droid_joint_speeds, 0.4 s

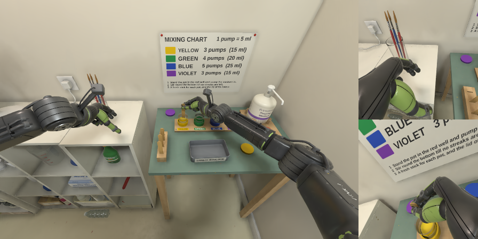R joints 62 24 -69 65 56 -19 81, 698 -23 116, 23 85 -47, 96 -26 -1, 0, tips 15 39 125, 23 50 126, 6 52 125, -10 43 56, -22 42 51. L joints 79 69 -78 125 50 -68 101, 499 246 194, 23 -40 -89, -86 -51 0, 80, tips 15 1 124, 24 -94 125, 6 -94 125, -10 -40 66, -21 -39 60. Torso joints 453. Base. Head 0 43. Camera 107 2 578, 73 0 -68, 0 -100 0

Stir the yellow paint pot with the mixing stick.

[-0.04, 0.00, 0.06, 0.06, -0.13, -0.04, 0.08, 1.00, -0.002, 0.001, -0.001, 0.000, 0.003, 0.000, 0.001, 0.004, 0.002, 0.000, 0.000, 0.000, 0.000, 0.000, 0.000, 0.00, 0.00, 0.00, 0.00, 0.00, 0.00, 0.00, 0.17, 0.000, 0.000, 0.000, 0.000, 0.000, 0.000, 0.000, 0.000, 0.000, 0.000, 0.000, 0.000, 0.000, 0.000, 0.000, 0.000, 0.000, 0.000, 0.000, 0.00, 0.00]
